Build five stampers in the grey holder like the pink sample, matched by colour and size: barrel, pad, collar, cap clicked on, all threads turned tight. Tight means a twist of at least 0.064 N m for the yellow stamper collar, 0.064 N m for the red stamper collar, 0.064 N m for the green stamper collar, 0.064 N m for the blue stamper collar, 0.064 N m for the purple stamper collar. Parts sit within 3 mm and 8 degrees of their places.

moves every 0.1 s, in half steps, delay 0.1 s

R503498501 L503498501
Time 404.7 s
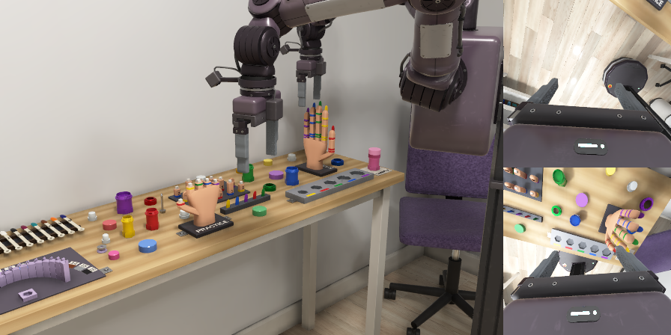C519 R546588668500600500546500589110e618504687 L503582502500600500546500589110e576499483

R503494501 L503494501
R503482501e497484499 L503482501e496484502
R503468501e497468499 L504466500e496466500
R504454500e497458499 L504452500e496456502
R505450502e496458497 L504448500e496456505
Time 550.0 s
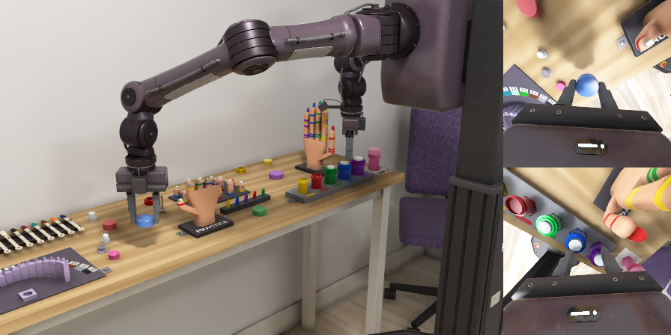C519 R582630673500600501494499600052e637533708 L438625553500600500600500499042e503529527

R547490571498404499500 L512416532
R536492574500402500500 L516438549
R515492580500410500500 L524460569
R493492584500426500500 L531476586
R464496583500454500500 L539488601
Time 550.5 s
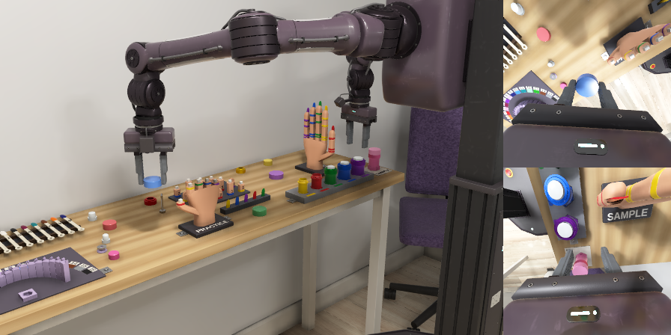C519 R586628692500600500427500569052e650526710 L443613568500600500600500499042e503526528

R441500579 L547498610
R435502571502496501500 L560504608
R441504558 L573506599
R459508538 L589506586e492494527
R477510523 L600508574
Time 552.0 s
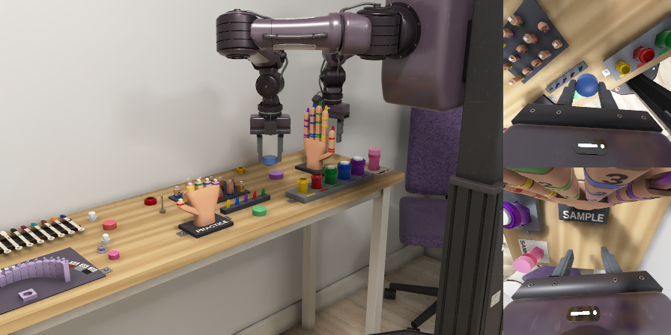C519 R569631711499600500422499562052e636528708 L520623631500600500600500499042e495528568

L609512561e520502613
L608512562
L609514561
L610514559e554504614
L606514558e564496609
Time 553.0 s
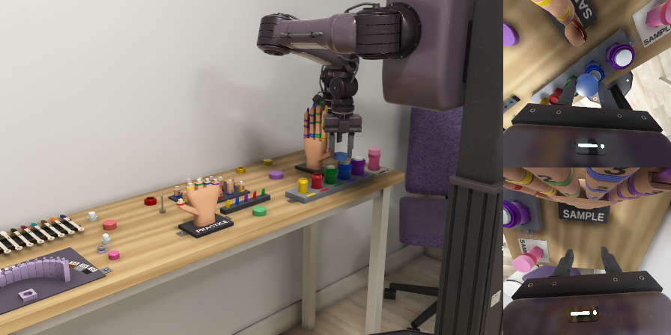C519 R570631712499600500422499562052e636528708 L573630662500600500600500499042e520533617

L516500506
hold
hold
hold
hold
hold
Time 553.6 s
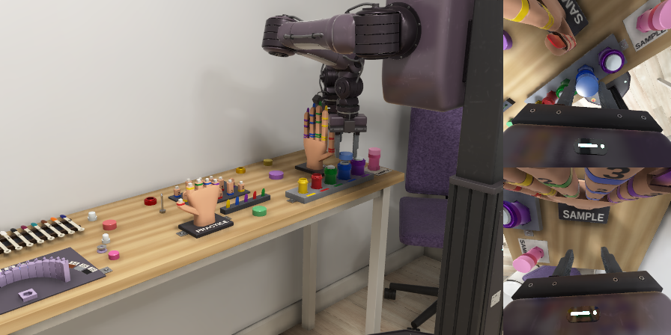C519 R569631712499600500422499562052e636528708 L574630662500600500600500499042e522534619

R498498496 L497500495
hold
hold
hold
L498512499
L496522499
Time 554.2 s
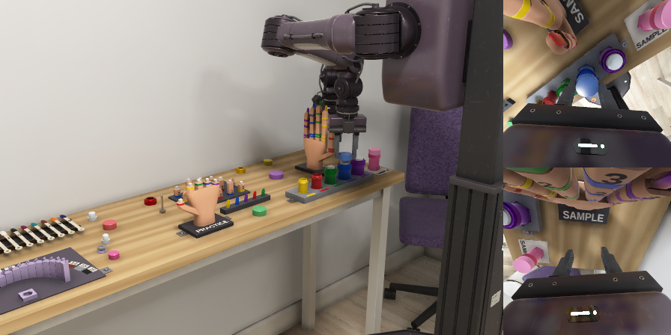C519 R569630711499600500422499562052e636528708 L573631662500600500600500499042e522535618

L498522499
L498518499
L500518497
L500520497
L500522497
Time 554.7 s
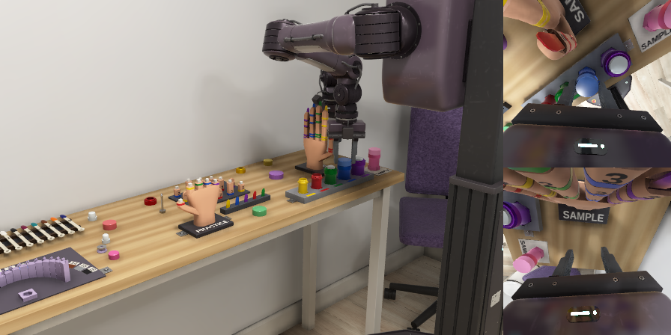C519 R569630711499600500422499562052e636528708 L573635662500600500600500499042e522537619

L500518497
L500510497
L500504497
L500502497
hold
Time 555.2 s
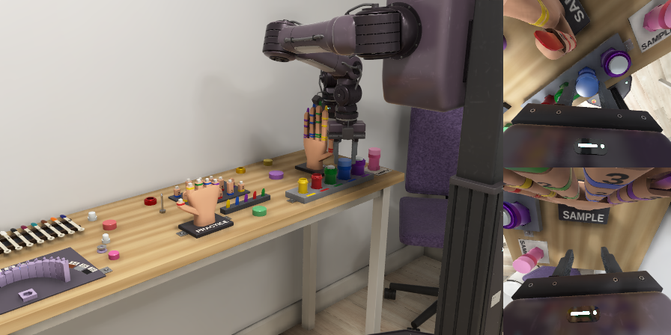C519 R569631711499600500422500562052e636528708 L573635662500600500600500499042e522537618

hold
hold
L500498497
hold
hold
hold
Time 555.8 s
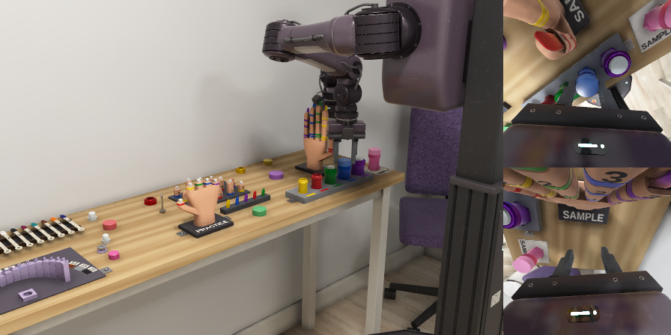C519 R569631711499600500422499562052e636528708 L573635662500600500600500499042e522537619

L500498497500500500511
hold
hold
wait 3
R501498496
R512498484 L498484496
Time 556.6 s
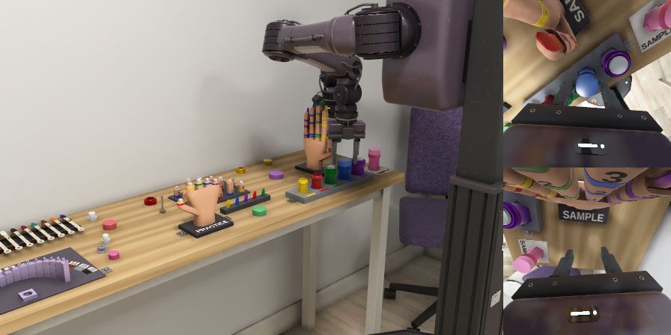C519 R569630711499600500422499562052e636528708 L573635662500600500600500499053e522537619

R526496470 L495464496
R545494449 L479452487
R561492431501500498500 L458450479e467446474
R571492416 L431460466
R575494411 L408476456e442464433
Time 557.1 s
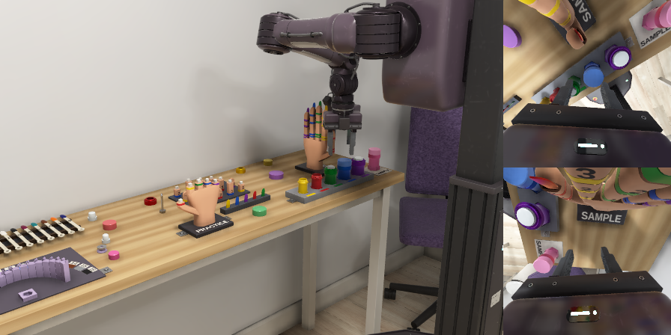C519 R580629699500600501422499562052e647527710 L566625660500600500600500499053e514527612

R571496413498500499500e538502502 L393488452e441474422
R558494418 L389494451
R536494423 L392496450
R515496425 L395498450
R487496427 L408498456
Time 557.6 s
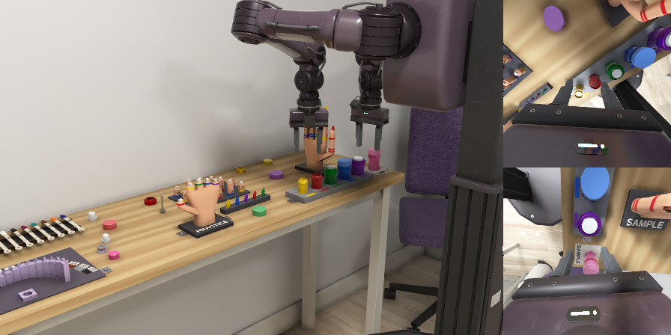C519 R595628677500600500422500563052e652529710 L537622647500600500600500499053e500523588

R461496432 L423498464e484490446
R438498435 L445498475
R419500434e388510471 L466498484
R414500435e387504462 L484498491
R414500435e391490452 L495498496
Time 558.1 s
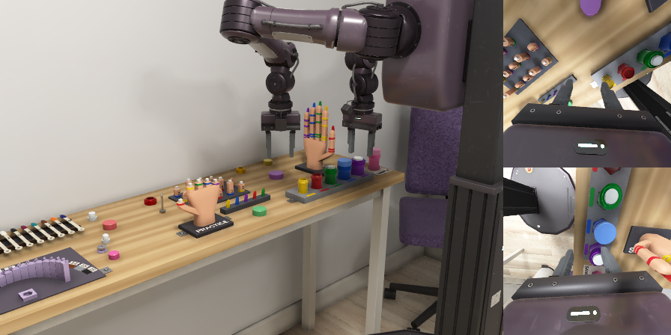C519 R580628658500600500422500562052e625531704 L521622639500600500600500499053e497521577

R424502444e407486451
R438502456
R460508470
R476510482
R489508491
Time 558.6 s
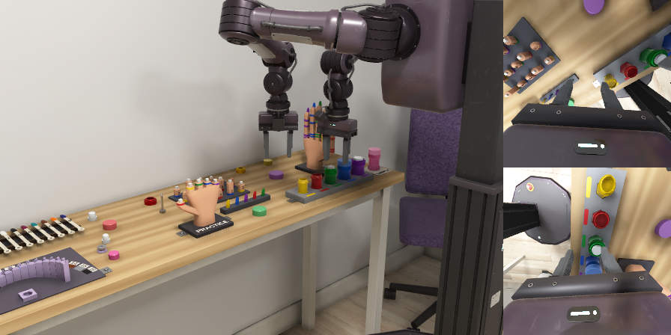C519 R562630645501600500422500563052e608531694 L520622639500600500600500499053e497521577

hold
R503500500500500500500
hold
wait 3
R503498503 L504498501
hold
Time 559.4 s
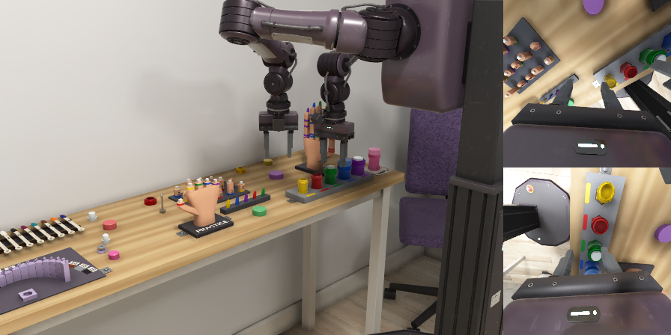C519 R562630645501600500422500563052e608531694 L520622639500600500600500499053e497521577

R504498501
hold
hold
B501502499
B503508497
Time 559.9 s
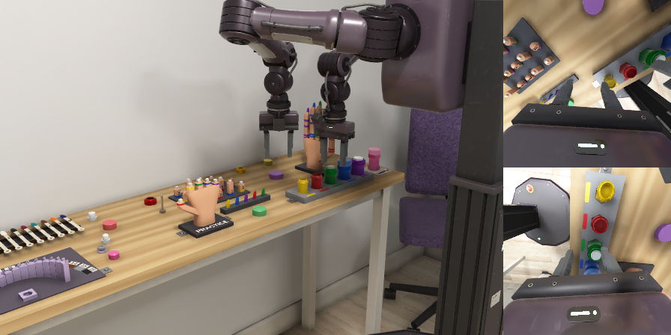C519 R562630645501600500422500563052e608531694 L520622639500600500600500499053e496521577

B507519494
L498500499 B512530491
B517539488
B520547486
B522552484
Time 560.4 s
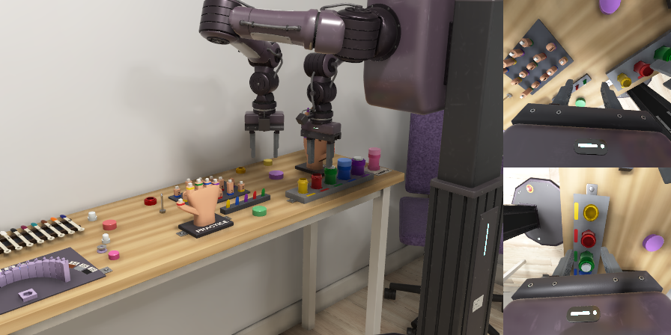C519 R543630642501600500425501566052e594531688 L502622637500600500600500495053e478521576

B522554482
B522554482
B522552484
B520548485
B517542487
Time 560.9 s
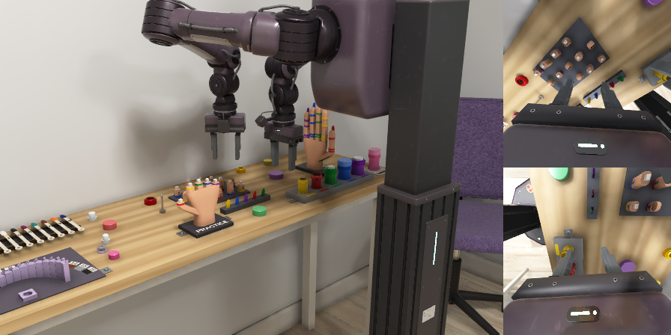C519 R517630637501600500429501571052e570531681 L475622635500600500599500488053e448521576

B514533489
B510523492
B505513496
hold
hold
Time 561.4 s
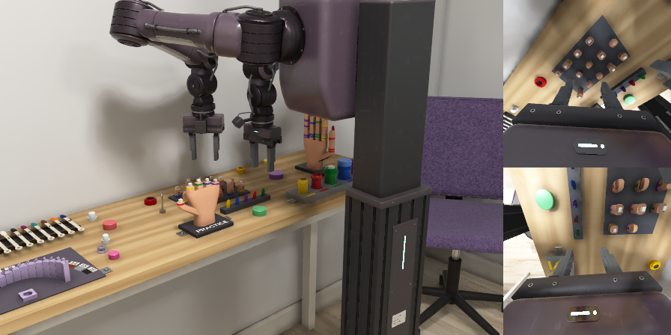C519 R509630636501600500431501572052e562531678 L467622635500600500599500486053e436521577

hold
hold
hold
hold
hold
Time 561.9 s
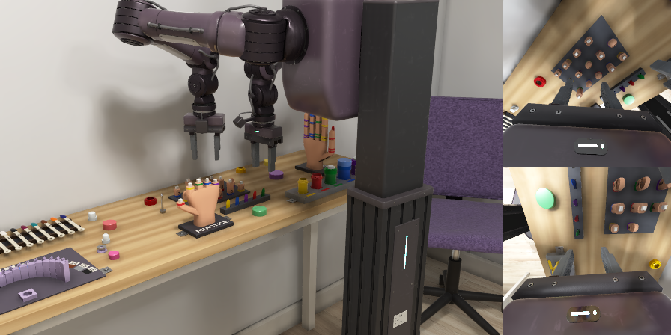C519 R509630636501600500431501572052e561531678 L467622635500600500599500487053e436521577

hold
hold
R503500499
R501500491500500500503 Le501494506
R500500471
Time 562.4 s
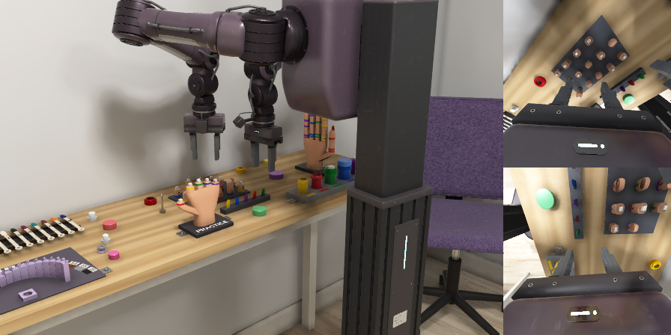C519 R509630635501600500431501572052e561531678 L468622635500600500599500486053e436521577

R496504445
R495506417
R493508403
R493518399500502500500
R495528410
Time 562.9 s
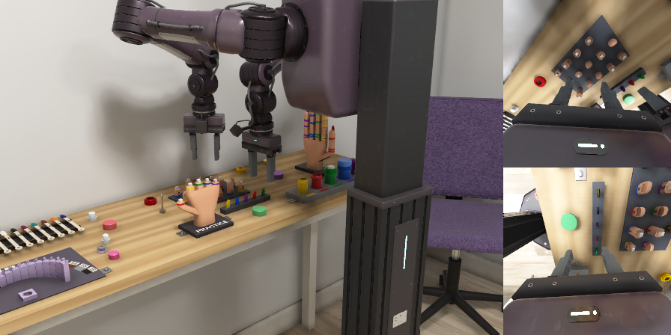C519 R507633613501600500431501572055e548537667 L468622635500600500599500486053e436520577

R499540434
R500542461501500503500e480524469
R501534481e489516481
R502522494
R501510498
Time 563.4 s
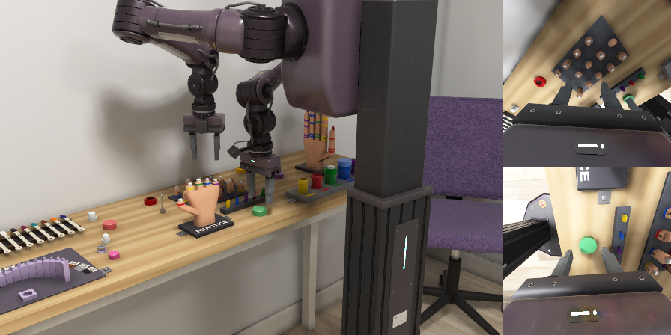C519 R506643603500600500431500573055e543543659 L468622635500600500599500486053e436520577

hold
hold
R500510500 L491502482500500500477
R499524502 L475508462
R500530500 L456514439500502500500
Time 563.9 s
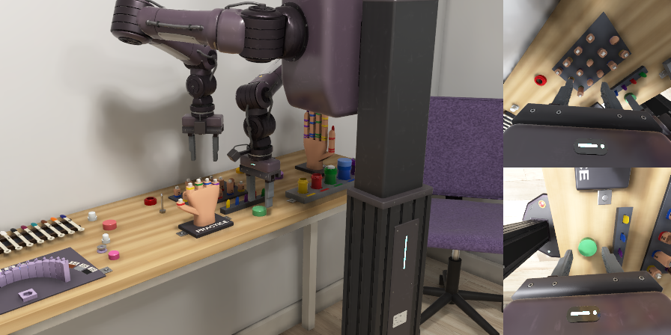C519 R506646603500600500431500573055e542545658 L465623631500600500599500486053e435521573

R501526498 L441518422
R501518498 L434522412500504500500e486506406
R503512499500500500473e506516499 L433524409e494512397
L433522409502504501500e500524392
R503496502 L433522407500506500500e508528392
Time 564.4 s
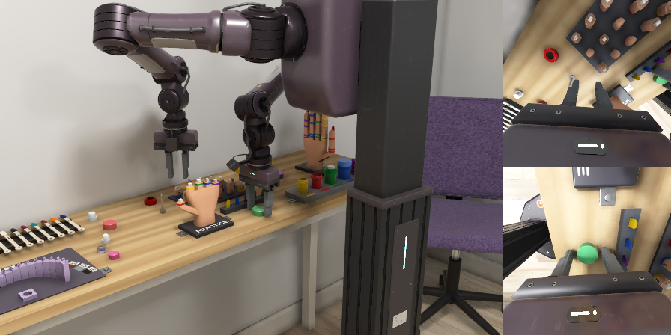C519 R506651603500600500431500573055e543549657 L445630605501600500598500482030e432524544

R503478499 L430522407499506502500
R506458502 L431524405499504502500
R515440510 L431524405499504502500
R525432519 L433524407500506500500
R538440533e524448543 L432522411
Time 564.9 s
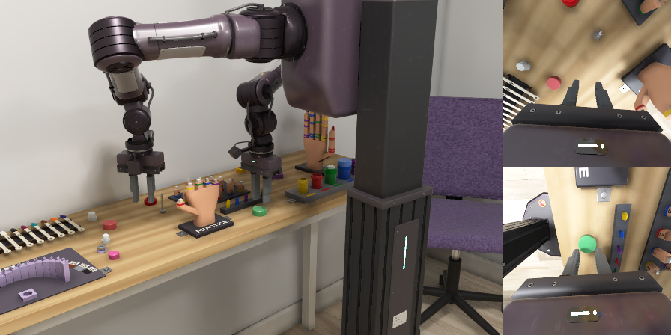C519 R509637606500600500431500573028e546543663 L425637579501600500597499478030e439529519

R554454546e534440549 L434520415499504502500
R571470560e556456560 L446516426
R583484570e576470566 L458512441
R590490575e591472566 L470508458
R591492576 L480504472502502501500
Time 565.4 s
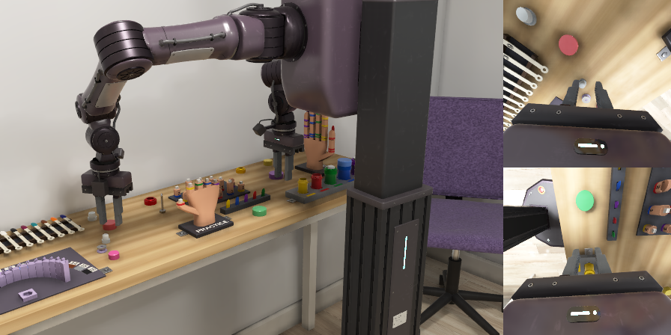C519 R530630625500600500431500573028e563531679 L412641563500600500597500476030e444529511

R590492577500500500500 L490502486
R590492577e631486545
R590492575 L503498499
R585494571
R572496561
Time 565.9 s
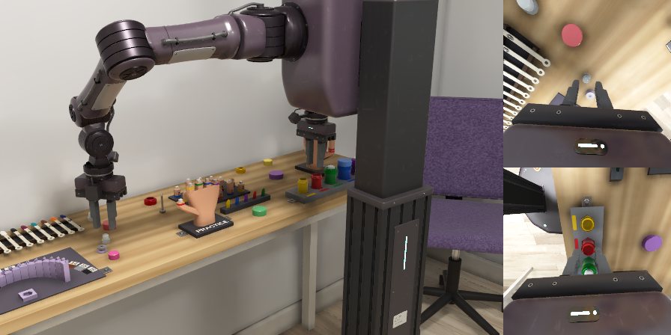C519 R554629645500600500431500573028e600526689 L411642561500600500597500475030e444530510

R560502547
R541508532
R524510521
R512506511
hold
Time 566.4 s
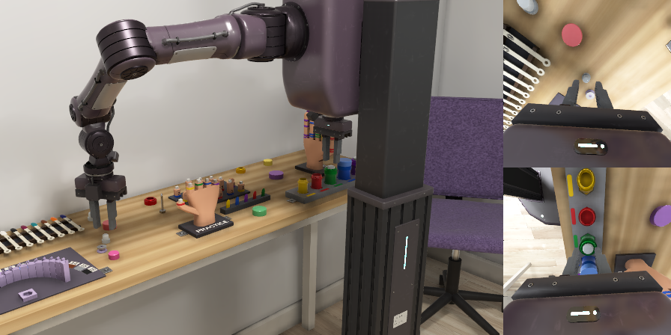C519 R561630652500600500431500573028e616526687 L411642561500600500597500475030e444530510

hold
R496484492500500500527 L502510501
R485472483 L502522501
R460480466 L502526501
R440496445 L500524500
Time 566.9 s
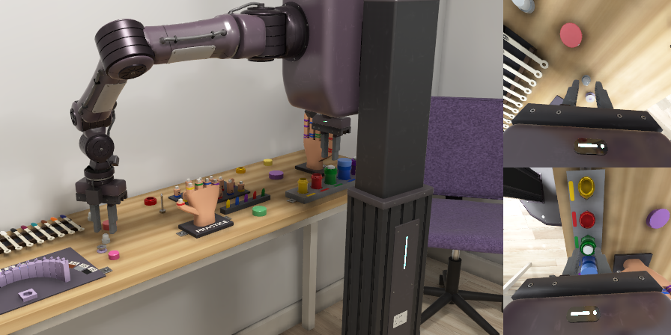C519 R555627646500600500431500573038e609525688 L411647562500600500597500476030e442530513

R425512433 L500518500
R418524425500502500500 L502508501
R417530423 L503502499
R417530423e375538460
R419530424e386534450
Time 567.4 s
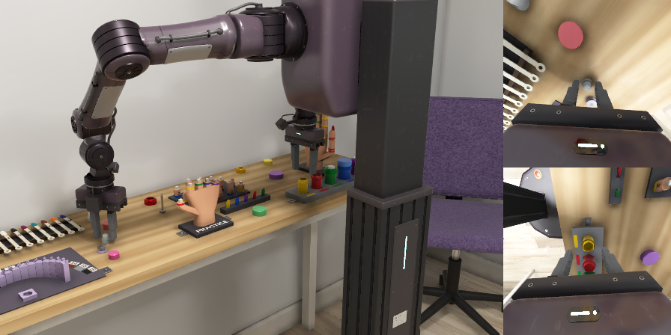C519 R534633628501600500432500573055e572534683 L410649562500600500597500476030e441530515

R419530424e398536441
R420530425e408536433
R424526430
R435522439
R447518453
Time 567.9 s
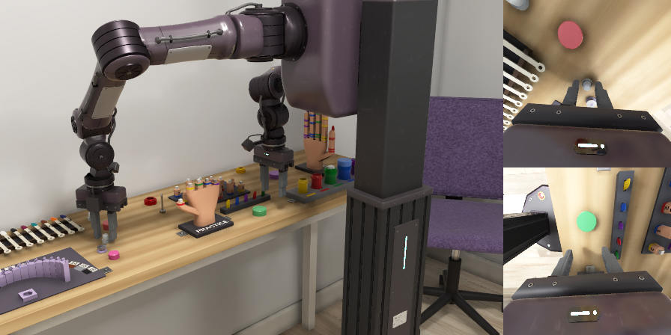C519 R511642607501600500432500573055e548544665 L410649562500600500597500475030e441530514

R465512467
R478508478499502502500
R489504491
R499500497 L503498499
hold
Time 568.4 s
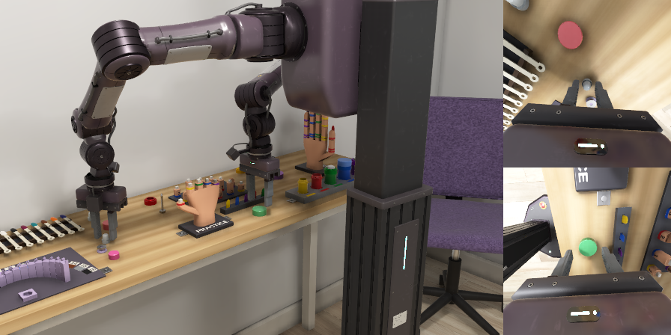C519 R506643603500600500433500574055e544546660 L411649562500600500597500476030e441530514

hold
R502512501
R501524503
R502528501502500501500
R502526501
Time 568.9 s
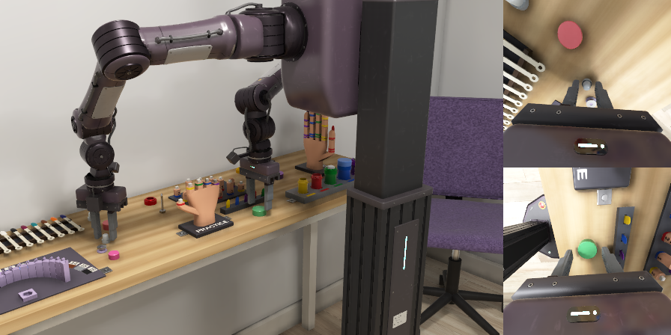C519 R506648603500600500433500574055e544548659 L411649562500600500597500475030e441530514

R503520499
R503510499500500500473
R502504501
hold
hold
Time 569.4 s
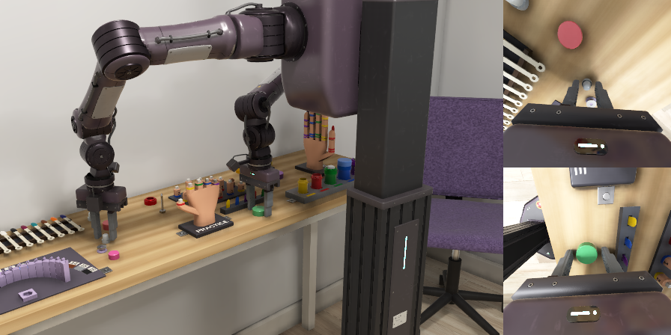C519 R506651603500600500433500574040e544550658 L411649562500600500597500475030e441530514

hold
hold
R503494499
R503478499
R506458502e497476508
R513440509e504462522
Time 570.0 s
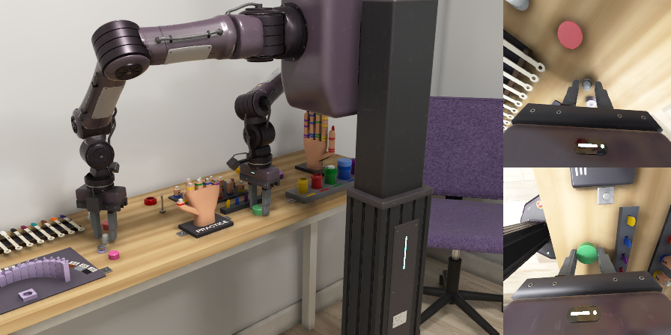C519 R506646604500600500433500574038e544547659 L411649562500600500597500476030e441530514

R524432521e512456529
R540440534e521440541
R555454544e534446547
R572470558e556462557
R581482569
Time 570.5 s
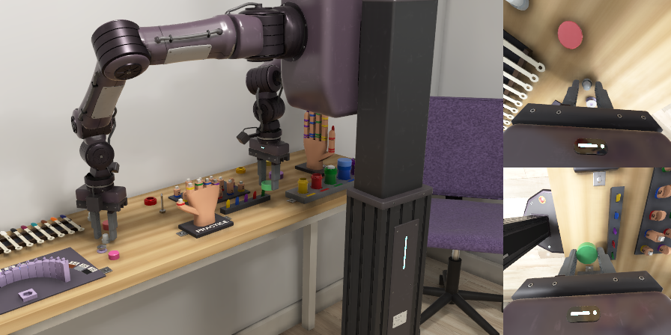C519 R518632614500600501433499574038e553534672 L411649562500600500597500475030e441530515

R587490575
R591492576
R593492577
R591492576
R589492576
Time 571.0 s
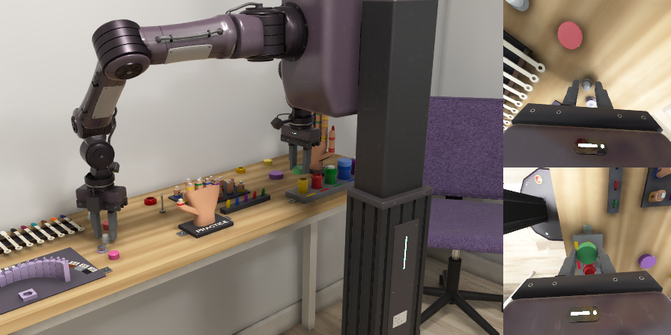C519 R540630633500600500433500574038e584528687 L411649562500600500597500475030e441530514

R585494571
R572496561
R557500548
R541508532
R525510519e539510495
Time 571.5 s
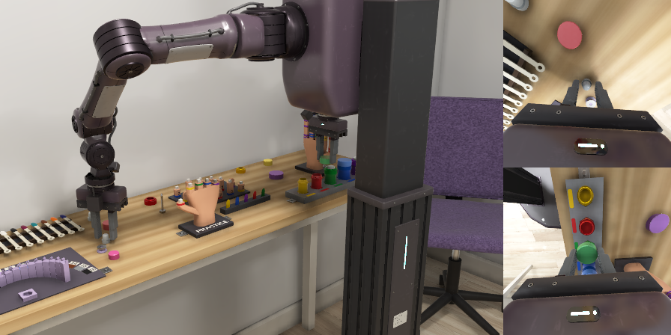C519 R559629650500600500433500574038e614525688 L411649562500600500597500476030e441530515

R512506511e522512496
hold
hold
hold
R503512499
